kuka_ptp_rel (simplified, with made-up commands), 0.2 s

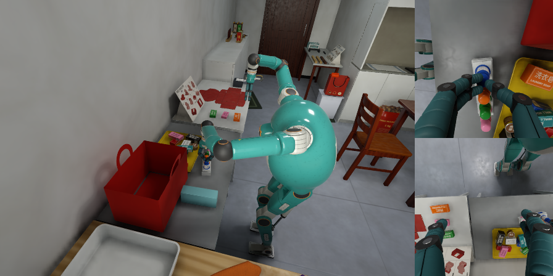R joints 110 106 -62 128 124 -103 -37, 297 -321 392, 0 0 -100, 0 100 0, 126, tips 0 -75 146, 12 74 147, -12 74 147. L joints 91 47 -79 96 -94 79 73, 484 99 116, 0 -1 -100, 100 9 0, 2, tips 0 10 145, 12 -10 146, -12 -8 145. Torso joints 458. Base. Camera 254 1112 986, 18 -80 -57, -97 -24 3

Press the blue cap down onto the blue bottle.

R: PTP_REL {A1 -0.06, A2 -0.28, A3 -0.06, A4 -0.28, A5 -0.15, A6 -0.04, A7 -0.03}
L: PTP_REL {A1 -0.75, A2 -0.46, A3 -0.40, A4 -0.62, A5 -0.70, A6 -0.71, A7 -0.24}
L: GRIP(3.6)
